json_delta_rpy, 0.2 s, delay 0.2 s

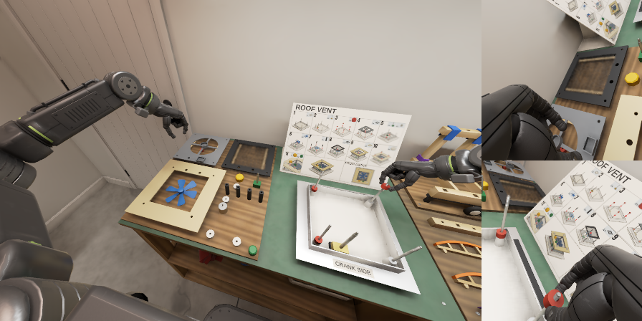R 561 -339 143, -14 20 -97, 80 60 1, 7, tips 12 26 104, 13 54 105, 5 37 56, -8 35 50, -18 34 45. L 542 360 226, -1 -1 -100, -82 58 0, 16, tips 13 -19 104, 12 -59 105, 6 -36 62, -8 -34 56, -17 -33 50. Base. Camera 134 22 541, 71 19 -68, 26 -97 0

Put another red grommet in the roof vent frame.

{"right": {"position": {"x": 0.0, "y": -0.2, "z": -25.7}, "grip": 0.00}}
